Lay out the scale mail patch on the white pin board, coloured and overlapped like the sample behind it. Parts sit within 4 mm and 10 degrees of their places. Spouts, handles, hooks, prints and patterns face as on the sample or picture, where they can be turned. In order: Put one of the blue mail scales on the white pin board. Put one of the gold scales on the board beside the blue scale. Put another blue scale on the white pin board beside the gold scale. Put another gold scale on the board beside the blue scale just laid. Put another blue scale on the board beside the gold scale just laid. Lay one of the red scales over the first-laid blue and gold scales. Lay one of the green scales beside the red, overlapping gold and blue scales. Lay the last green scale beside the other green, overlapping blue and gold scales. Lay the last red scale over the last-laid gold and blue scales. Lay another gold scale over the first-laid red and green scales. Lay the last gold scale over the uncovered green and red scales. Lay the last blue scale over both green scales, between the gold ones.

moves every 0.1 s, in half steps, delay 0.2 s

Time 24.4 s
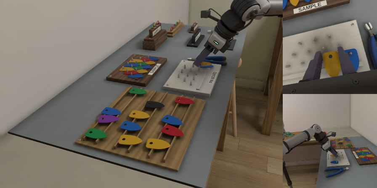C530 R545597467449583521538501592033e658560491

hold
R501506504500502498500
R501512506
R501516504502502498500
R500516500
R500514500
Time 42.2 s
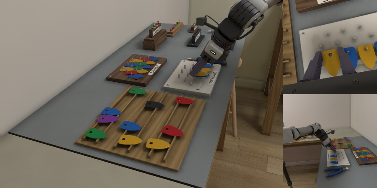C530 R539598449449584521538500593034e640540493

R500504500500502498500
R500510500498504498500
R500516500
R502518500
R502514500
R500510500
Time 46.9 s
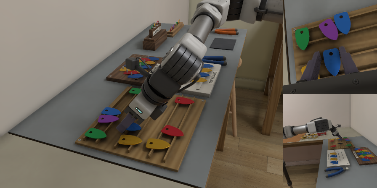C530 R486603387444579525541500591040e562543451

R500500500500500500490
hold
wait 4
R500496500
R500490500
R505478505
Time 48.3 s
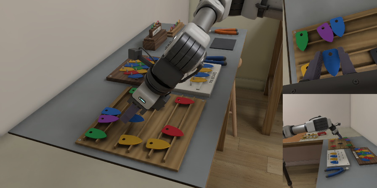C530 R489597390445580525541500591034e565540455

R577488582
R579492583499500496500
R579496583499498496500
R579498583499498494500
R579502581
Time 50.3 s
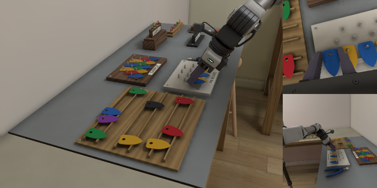C530 R536601440450584522539500592034e627540492

hold
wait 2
R500500500500500500510
R500500500500500500506
hold
hold
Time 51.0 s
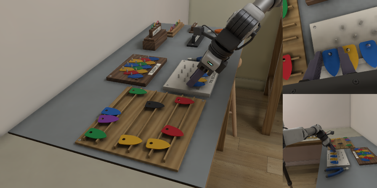C530 R536602440450584522540500592034e627541492

hold
hold
R500496500
R500488500
R497478496
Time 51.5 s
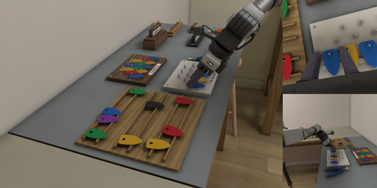C530 R536602440450584522540500592040e627541492

R495468491500498502500
R488466473
R479470453500496502500
R468480434500496502500
R464492422502494502500
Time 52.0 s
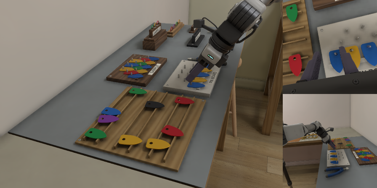C530 R534595436449583521539500592040e625538492

R467502424502496502500
R470512436501496504500
R477518453
R488522473
R494516489500498500500
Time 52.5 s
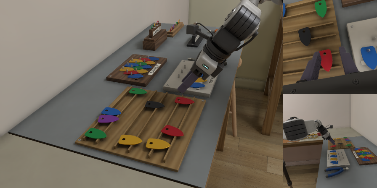C530 R526595418446582520535500594040e603537485

R499508496
hold
hold
R498510498500498502500
R495520497e496502499
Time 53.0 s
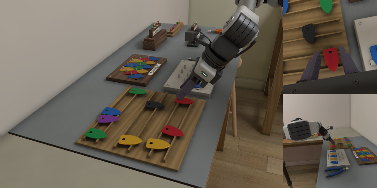C530 R525598415446582519534500594040e599539484

R497524496e494506499
R500518498
R500514498
R500510500
hold
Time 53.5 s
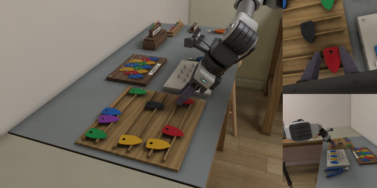C530 R524602415445581519533500594040e598540483

hold
R500500500
hold
R500500500500500500490
hold
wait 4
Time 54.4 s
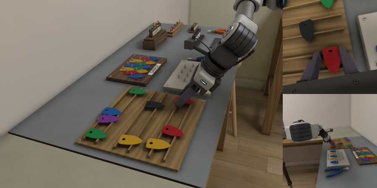C530 R524603415445581519533500594040e597541483

hold
R500492500
R500484502
R504474512
R508468525500500498500
R515468548
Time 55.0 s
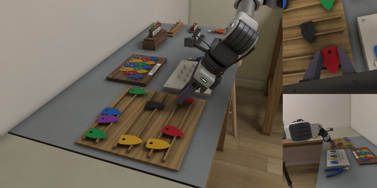C530 R524601415445581519533500594034e598540483

R524472569497502496500
R529478585
R530482591499502496500
R532490592499502496500
R532494594499504496500
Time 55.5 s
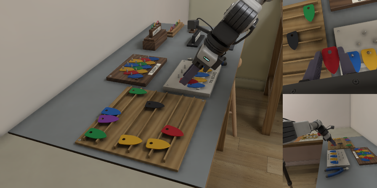C530 R529594431447583518534501594034e615537489

R532498594
R530500595500502498500e595502500
R532504594499502496500
R532508592499502496500
R528514581
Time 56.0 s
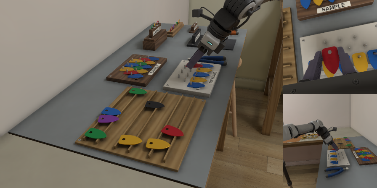C530 R537593456450584519536500593034e642538492

R522518566500502498500
R515520544
R508518525500502498500
R503512510
hold
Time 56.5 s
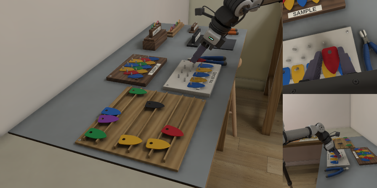C530 R543597473452586519537500593034e657541491

hold
hold
R500510500500502500500
R502518502500504500500
R502522502
R502518502
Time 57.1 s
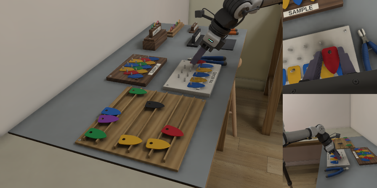C530 R544599473453586520538500592034e658542491

R500514500
R500508500
R500504500
R500502500
hold
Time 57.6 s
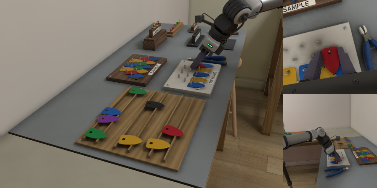C530 R544603474453586520539500592034e657545491

hold
R500500500500500500510
R500500500500500500506
hold
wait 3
R500498500
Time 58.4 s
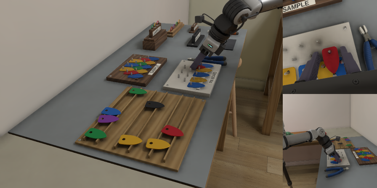C530 R544603474453586520539500592043e657545491

R500492500
R498484498
R489474492500500502500
R475468481
R454470464501498504500
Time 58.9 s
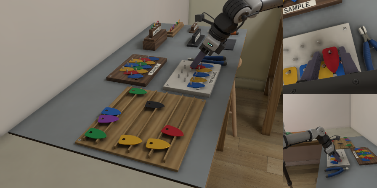C530 R544601474453586520539500592040e657544491

R436474449501498504500
R422482439503498504500
R415488434503498504500
R413492434501498506500
R415496434501498506500
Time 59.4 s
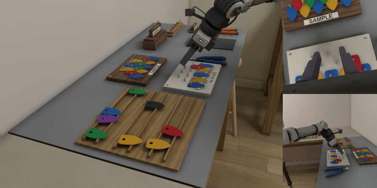C530 R531594463450584520538500592040e641541493

R415498434503498506500
R415502432503498504500
R415504432503498504500
R417506433501498506500
R427512442501498506500
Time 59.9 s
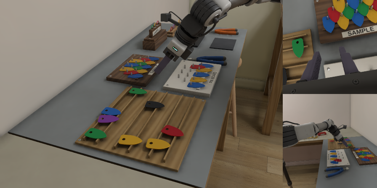C530 R508594446447582521537500593040e612540489

R438516453e432504466
R459518468500498502500e454504475
R475516481e474508486
R489510494500500502500
R497504496
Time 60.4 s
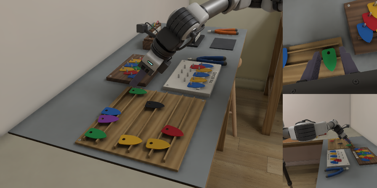C530 R491597432444580521535500594040e592542480

hold
hold
R500508502500498500500
R502518502500496500500
R502522500
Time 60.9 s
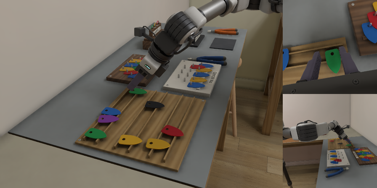C530 R490598431443580521535500594040e590543480

R500518500
R500512500
R500508500
hold
R500502500
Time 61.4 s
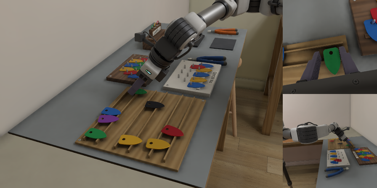C530 R490602431443580520534500594040e591545480

hold
hold
R500500500500500500491
hold
hold
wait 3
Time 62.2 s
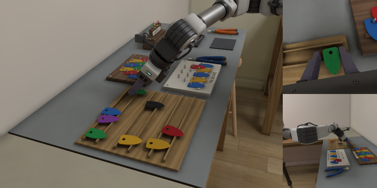C530 R490603431443580520534500594036e590546480

R500496500
R500488500500500500496
R507478503
R518468512
R538464527500502498500
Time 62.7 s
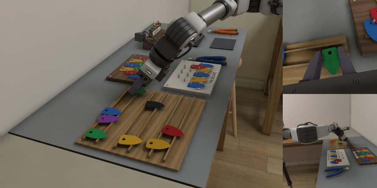C530 R490601431443580520533500594034e591545480

R561466542499502496500
R581474553499502496500
R590482559499502496500
R594490563499502496500
R594496563497502496500
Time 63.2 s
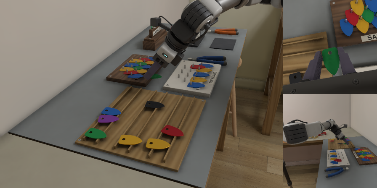C530 R504593440445581521535500594034e604540486

R594500563497504496500
R594504563499504494500
R587508558
R576514549499502496500e597504498
R556520538e574504495
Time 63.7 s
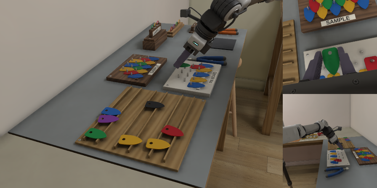C530 R529593457448583521537500593034e634540493

R534522525
R518518512500500498500
R507510505
hold
hold
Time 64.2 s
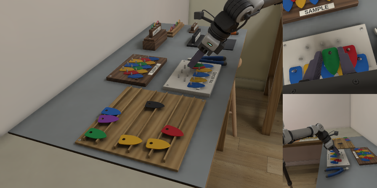C530 R540597464450584521538500593034e651541492

hold
R498506500498502500500
R498514502498504500500
R498518502
R500518502
R500514502
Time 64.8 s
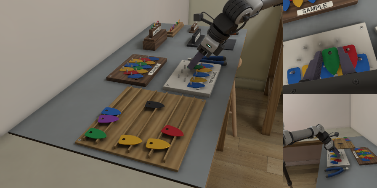C530 R539599465450584521539500592034e651542492

R500510500
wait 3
R500500500500500500510
R500500500500500500506
hold
hold
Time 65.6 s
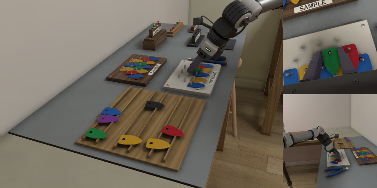C530 R539602465450584521539500592034e650544492

hold
hold
R500496500
R500488500
R495480495
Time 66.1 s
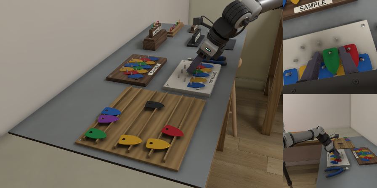C530 R539602465450584521539500592040e650544492

R485474484
R468472464
R451476445502500502500
R439482430
R434488425500500502500
